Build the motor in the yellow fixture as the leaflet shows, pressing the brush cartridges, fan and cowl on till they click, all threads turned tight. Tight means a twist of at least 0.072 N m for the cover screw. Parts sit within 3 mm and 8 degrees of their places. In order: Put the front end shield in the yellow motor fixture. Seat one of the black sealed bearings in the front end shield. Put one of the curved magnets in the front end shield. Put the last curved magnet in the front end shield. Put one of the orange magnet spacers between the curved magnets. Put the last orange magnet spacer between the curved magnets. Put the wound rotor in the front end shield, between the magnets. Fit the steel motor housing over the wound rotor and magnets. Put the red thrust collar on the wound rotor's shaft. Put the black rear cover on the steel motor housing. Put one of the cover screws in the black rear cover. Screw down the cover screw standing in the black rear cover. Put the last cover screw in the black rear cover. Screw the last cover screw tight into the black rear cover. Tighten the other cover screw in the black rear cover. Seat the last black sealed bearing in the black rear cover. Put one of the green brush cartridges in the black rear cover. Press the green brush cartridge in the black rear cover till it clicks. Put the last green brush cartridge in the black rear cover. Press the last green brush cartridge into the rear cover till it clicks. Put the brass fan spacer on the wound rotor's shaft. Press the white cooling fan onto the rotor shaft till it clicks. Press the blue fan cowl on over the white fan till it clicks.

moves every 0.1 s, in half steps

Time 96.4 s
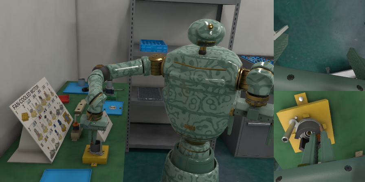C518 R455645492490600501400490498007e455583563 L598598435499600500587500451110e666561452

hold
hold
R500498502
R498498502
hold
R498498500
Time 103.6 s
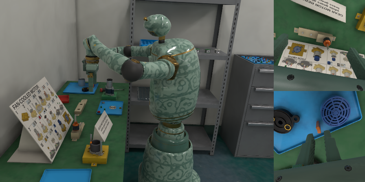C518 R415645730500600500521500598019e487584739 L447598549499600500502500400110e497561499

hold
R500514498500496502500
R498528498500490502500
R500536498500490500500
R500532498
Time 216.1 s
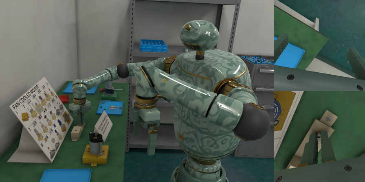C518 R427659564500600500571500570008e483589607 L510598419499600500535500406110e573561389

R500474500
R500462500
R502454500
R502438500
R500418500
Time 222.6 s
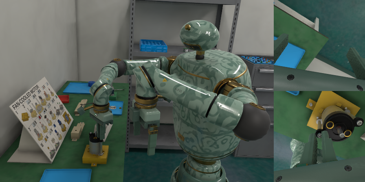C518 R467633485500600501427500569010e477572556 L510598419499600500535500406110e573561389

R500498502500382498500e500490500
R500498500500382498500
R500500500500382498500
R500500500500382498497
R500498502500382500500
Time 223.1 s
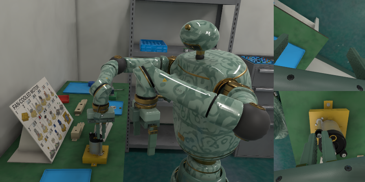C518 R467633485501600501405501468004e477568556 L510598419499600500535500406110e573561389

R500498502500382500500
R500498502500382498500
R500498500500382498495
R500498500500382498500
R500498502500384500500
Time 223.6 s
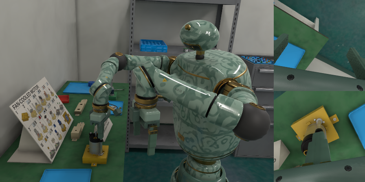C518 R466633485500600500484500401000e478564555 L510598419499600500535500406110e573561389

R502500502500394500500
R500500502500412500500
R500504500500448500500
R500508500500480500500
R502512502
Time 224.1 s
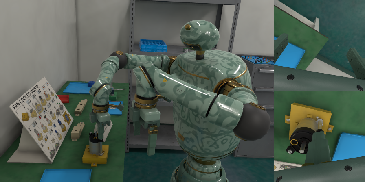C518 R466634485500600500545500411000e478563555 L510598419499600500535500406110e573560389

R502514502500506500500
R502516502500534500500
R500516502502566498500
R500516502502594498500e496526501
R502516500500608500500
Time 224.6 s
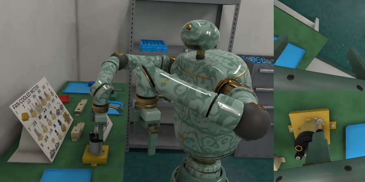C518 R466634485500600500505500400000e478565555 L510598420499600500535500406110e573561389

R500516500500612500500
R500516502500614500500
R500516502500616500500
R500516500500616500500
R500516500500614500500
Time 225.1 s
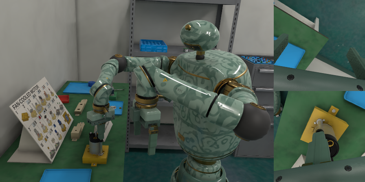C518 R467634485500600500418500443000e477568556 L510598420499600500535500406110e573561389

R500516500500614500500
R498516500500616500500
R498516500500616500500e498532502
R498516500500614502500e500534502
R498516500500614502500
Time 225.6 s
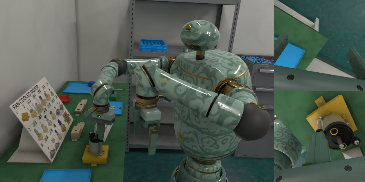C518 R467634485500600500409500541000e477573556 L510598420499600500535500406110e573561389

R498516500500616500500
R498516500500616500500
R498516500500614500500
R498516502500614500500
R498516502500616500500
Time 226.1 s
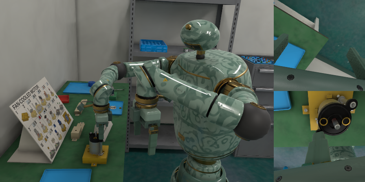C518 R467634485500600499478501598000e477577557 L510598420499600500535500406110e573560389

R498516502500616502500
R498516502502616500500
R500516502502614500500
R500516502500614500500e506538499
R500516502500614500500e506540499
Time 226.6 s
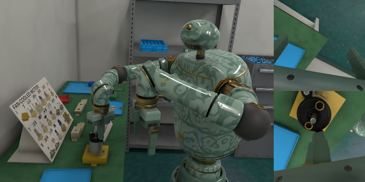C518 R466634485499600500579501561000e478583556 L510598419499600500535500406110e573560389

R500516502500616500500e504526499
R502516502502614500500e504520499
R502516502500604498500
R502516502500586498500
R502516502502552498500
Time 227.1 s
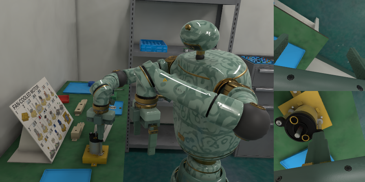C518 R466634485499600499598500479000e479588556 L510598420499600500535500406110e573561389

R502516502502522498500
hold
hold
R502506502500492500500
R502496502500478500500
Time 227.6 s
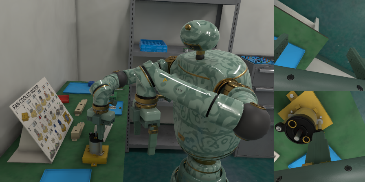C518 R466634485500600500594500465000e479588556 L510598420499600500535500406110e573561389

R502494502502442498500
R502494502502408498500
R500498502500390500500
R500500500500384500500
R500498500500384500500
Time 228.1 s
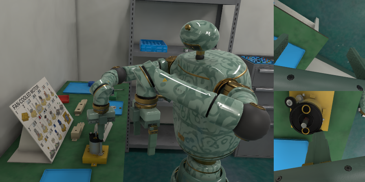C518 R466634485500600500590500544000e478582556 L510598419499600500535500406110e573561389

R500498500500384500500
R500500502500386498500
R500500502500386498500
R500498502500386500500
R502498500500384500500
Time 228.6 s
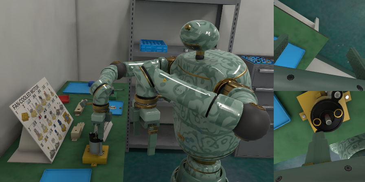C518 R466634485500600500506500600000e477576557 L510598419499600500535500406110e573561389

R502498500500386500500
R500500500500384500500e500488500
R500500502500386500500
R500500502500384498500
R500498502500384500500
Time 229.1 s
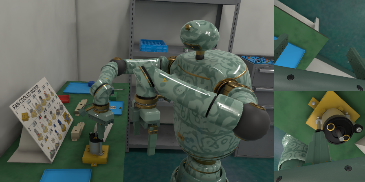C518 R466634486500600500416500554000e477571557 L510598419499600500535500406110e573561389

R500498500500384500500
R502498500500384500500
R502500500502386500500
R500500500502386500500
R500498500500384498500
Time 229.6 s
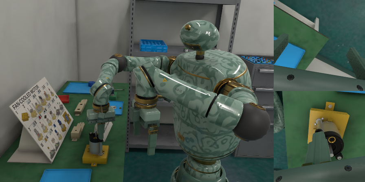C518 R466633485500600500411500454000e478566555 L510598419499600500535500406110e573561389

R500498502500384498500
R500498502500386500500
R502500502500386500500
R502500500500386500500
R500498500502396500500
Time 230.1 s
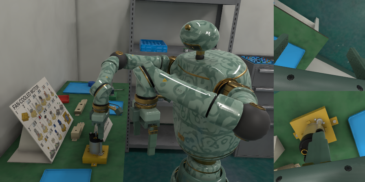C518 R467634485500600500496500400000e478563555 L510598419499600500535500406110e573561389

R500498500502414500500
R500506502500450498500
R500510502500480500500
R502512502
R502514500500506500500
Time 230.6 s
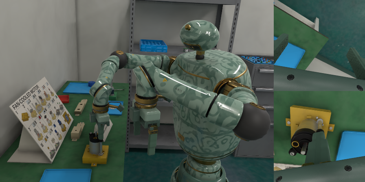C518 R466634485500600500537500407000e478562555 L510598420499600500535500406110e573561389

R502516502500534500500e497522503
R502516502500566500500e497522503
R502516502500594498500
R500516500500608498500
R500516500500614500500
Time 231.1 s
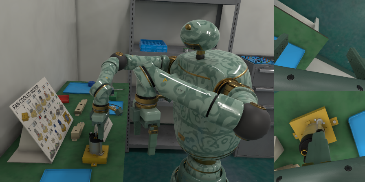C518 R467634485500600499486499401000e478565555 L510598420499600500535500406110e573561389

R500516500500614500500
R500516500500616500500
R500516500500616500500
R498516500500614500500
R498516500500614500500
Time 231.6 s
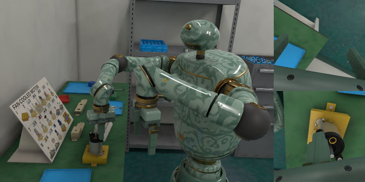C518 R467634485500600500408500461000e477568556 L510598420499600500535500406110e573561389

R498516500500616500500e498530500
R498516500500616502500e498532502
R498516500500616502500
R496516501500614500500
R496516501500614500500
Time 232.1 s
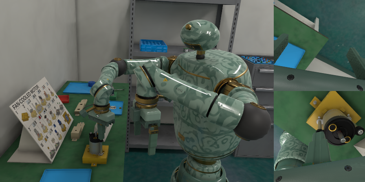C518 R467634485500600500425500566000e477573556 L510598420499600500535500406110e573560389

R496516501500616502500
R497516503500616502500
R497516503500616500500
R498516502500616500500
R498516502502616500500
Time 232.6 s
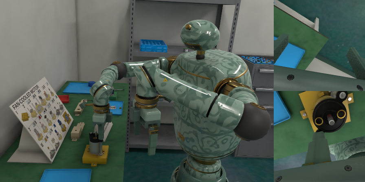C518 R467634485500600499518501598000e477577557 L510598419499600500535500406110e573560389

R499516504502616500500
R499516504500614500500
R501516504500614500500e504540501
R501516504502616500500
R501516504502616500500
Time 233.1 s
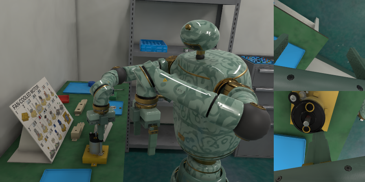C518 R466634485499600500594501535000e478584556 L510598419499600500535500406110e573561389

R503516503500614500500
R503516503500604498500
R503516503502586498500
R502516502502552498500
hold
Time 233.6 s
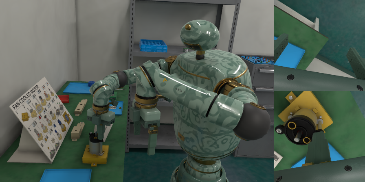C518 R466634485499600500590501457000e479588556 L510598420499600500535500406110e573560389

R502516502500506498500
hold
hold
R502506502502492500500
R502498502502476500500
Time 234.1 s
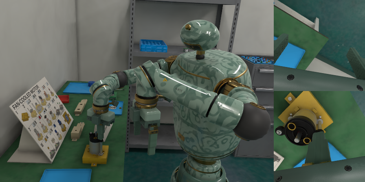C518 R466634485499600500590500457000e479588556 L510598420499600500535500406110e573561389

R502496502502440498500
R502494502500404498500
R500496502500386500500
R500498502500384500500
R500498500500384500500
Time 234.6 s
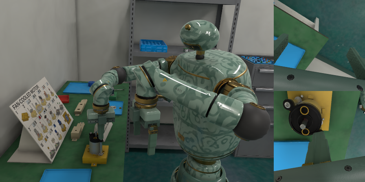C518 R466634485500600500593500537000e478582557 L510598419499600500535500406110e573560389

R502498500500384500500
R502500502500382500500
R500500502500384498500e498484500
R500500500500384498500
R500498500500384500500
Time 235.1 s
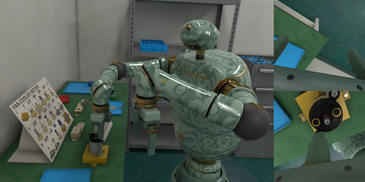C518 R466634485500600500512500599000e477577557 L510598419499600500535500406110e573560389

R500498502500384500500
R500498502500384500500
R500500500500382500500
R502500500500382500500
R500500500500384500500
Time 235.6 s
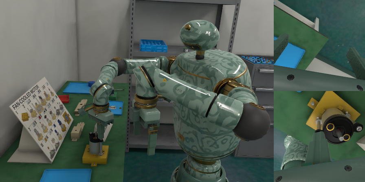C518 R466634485500600500419500558000e477571556 L510598419499600500535500406110e573560389

R500498502500384500500
R500498500500384500500
R502498500500382498500e501490496
R502500502502384498500
R500500502500384500500
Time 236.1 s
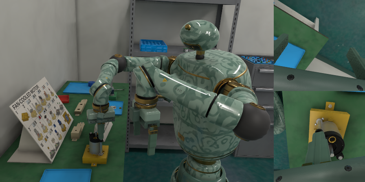C518 R467634485500600500410500456000e478567556 L510598419499600500535500406110e573560389

R500500500500384500500
R500498500500384500500
R500498500500382500500
R502498502500384498500
R500500502502394500500
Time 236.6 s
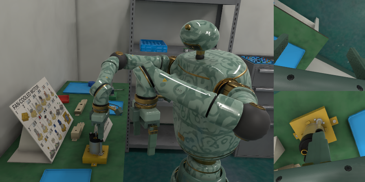C518 R467634485500600500495500400000e478563555 L510598419499600500535500406110e573560389

R500500502502412500500
R500504500500448500500
R502510500
R502512502
R502516502500506500500
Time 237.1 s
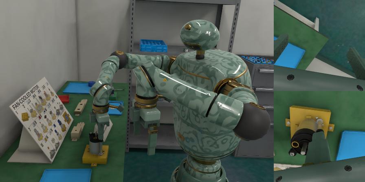C518 R466634485500600500536500407000e478562555 L510598420499600500535500406110e573560389

R502516502502534500500
R502516502502566498500
R502516502500592498500e495526505
R502516502500608500500
R500516500500614500500
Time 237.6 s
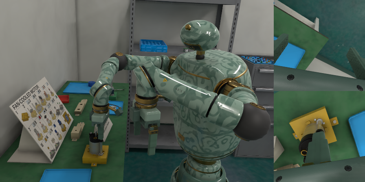C518 R466634485500600500476500403000e478565555 L510598420499600500535500406110e573561389

R500516500500614500500
R500516500500616500500
R500516500500616500500
R500516500500614500500
R498516500500614500500
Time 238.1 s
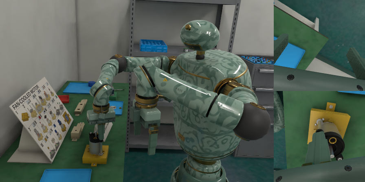C518 R467634485500600500404500471000e477568556 L510598420499600500535500406110e573561389

R498516500500614500500
R498516500500614502500
R498516500500614502500e499532504
R496516501498616502500
R496516501498616500500
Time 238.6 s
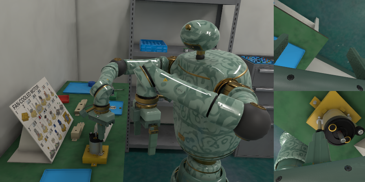C518 R467634485500600500426500567000e477573556 L510598420499600500535500406110e573561389

R496516501500616500500
R497516503500616500500
R497516503500614502500
R497518503502614500500
R498518502502616500500
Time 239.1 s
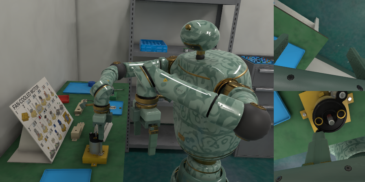C518 R467634485500600499509501600000e477578557 L510598419499600500535500406110e573561389

R498518502500616500500
R499518504500616500500
R499516504502616500500
R501518504502616500500e505538497
R501518504502614500500e508540498
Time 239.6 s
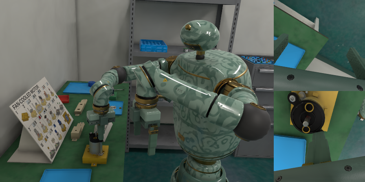C518 R466634485499600500590501543000e478584556 L510598419499600500535500406110e573561389

R501516504500612500500
R503516503502602498500
R503516503502588498500
R503516503502554498500
hold
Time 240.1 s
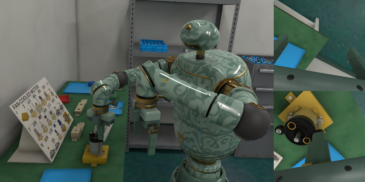C518 R466635485500600500591500458000e479589556 L510598420499600500535500406110e573561389

hold
hold
R502506502502492500500
R502498502502474500500
R502496502500438498500
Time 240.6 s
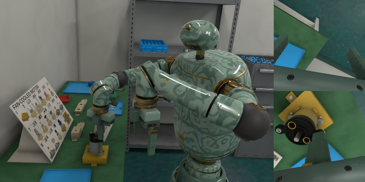C518 R466634485500600501593501463000e479588556 L509598419499600500535500406110e573561389

R502496502500406498500
R500498502500388500500
R500498502500384500500
R500498502500384500500
R500498500500384500500
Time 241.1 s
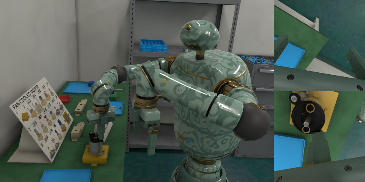C518 R466634485500600500588500547000e477581557 L510598419499600500535500406110e573560389

R500500500502382500500
R500500500502382500500
R502500502500384498500e498486500
R502498502500384498500
R500498502500382500500
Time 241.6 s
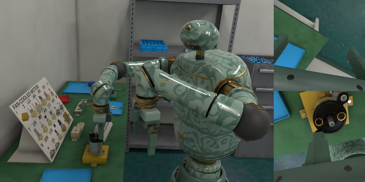C518 R467634485500600500502500600000e477576557 L510598419499600500535500406110e573561389

R500498500500384500500
R500500500500384500500
R500500500500384498500
R500500502500384498500
R500498502500384500500
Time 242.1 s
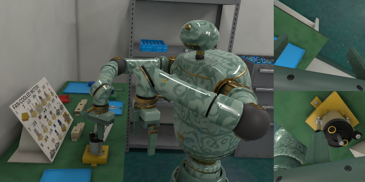C518 R466634485500600500408500540000e477570556 L510598419499600500535500406110e573561389

R502498500500382500500
R502498500500382500500
R500500502500384498500
R500498502500384498500
R500500500500384500500e502494498
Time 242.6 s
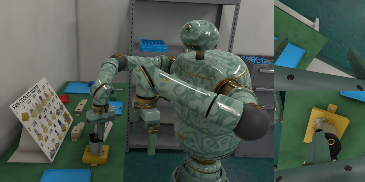C518 R466634486501600500421500439000e478566556 L510598419499600500535500406110e573561389

R500498500500382500500
R500500502502384500500
R500498502500386500500
R502500500500394500500
R502500500500412500500
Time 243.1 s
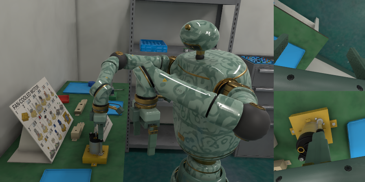C518 R467634486500600500513500401000e478563555 L510598419499600500535500406110e573561389

R500504500500448500500
R500508502
R502512502
R502516502502506500500
R500518502502534500500
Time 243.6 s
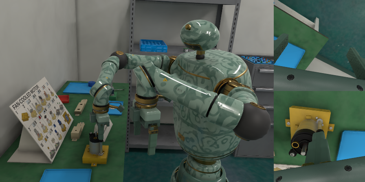C518 R466634485499600500534500406000e478563555 L510598420499600500535500406110e573560389

R500518502500566498500
R500518502500592498500
R500518502500608500500
R500518500502614500500
R500518500500616500500e497528503
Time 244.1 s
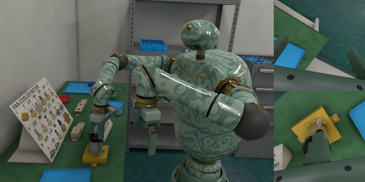C518 R467634485500600500456500410000e478565555 L510598420499600500535500406110e573561389

R500518500500616500500e497530505
R498518500500614500500
R498518500500614500500
R498518500500614502500
R498518500500616502500
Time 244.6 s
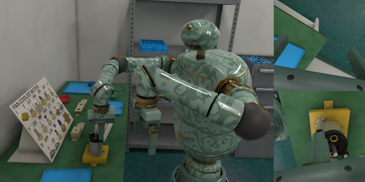C518 R467635485500600500400500491000e477569556 L510598420499600500535500406110e573560389

R498518500500616500500
R496518501500614500500
R496518501500616500500
R496518501500616502500
R497518503500616502500e498534502
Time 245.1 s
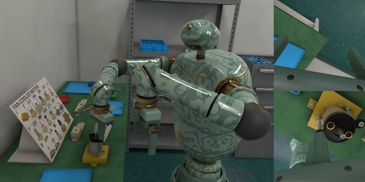C518 R467635485500600500442500581000e477573556 L510598420499600500535500406110e573560389

R497518503500614500500
R497518503500616500500
R498518502502616500500
R498518502502616500500
R499518504500614500500
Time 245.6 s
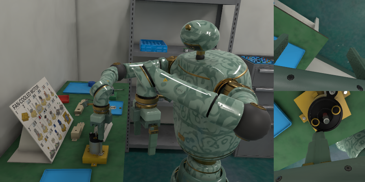C518 R467635485500600500530500595000e477579556 L510598419499600500535500406110e573561389

R499518504500614500500
R501518504502616500500
R501518504502616500500
R501518504502616500500e508540498
R503518503500614498500
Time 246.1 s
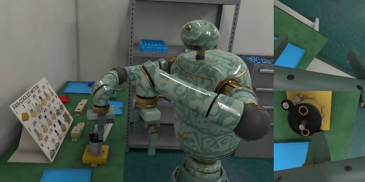C518 R466635485499600500599501514000e478585556 L510598419499600500535500406110e573561389

R503518503500604498500
R503518503502586498500
R503518503502552498500
hold
hold
